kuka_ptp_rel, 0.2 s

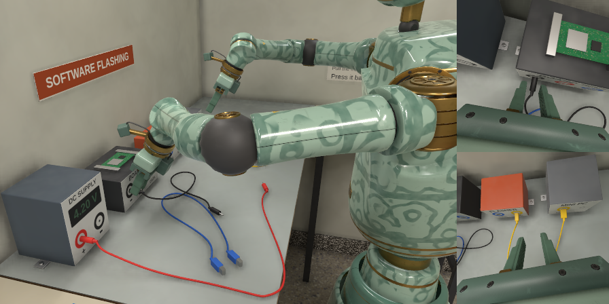R joints 92 49 -77 106 -142 93 20, 593 -224 155, 47 8 -88, 16 -99 -1, 30. L joints 95 29 -96 82 -140 77 39, 660 156 61, 47 1 -88, 0 -100 -1, 24. Torso joints 269. Base. Camera 244 851 511, 24 -88 -42, -97 -26 0

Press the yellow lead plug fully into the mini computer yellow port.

R: PTP_REL {A1 -2.31, A2 1.74, A3 0.43, A4 -4.14, A5 0.39, A6 -3.30, A7 -1.17}
L: PTP_REL {A1 2.38, A2 1.66, A3 0.03, A4 4.19, A5 0.12, A6 2.86, A7 0.50}
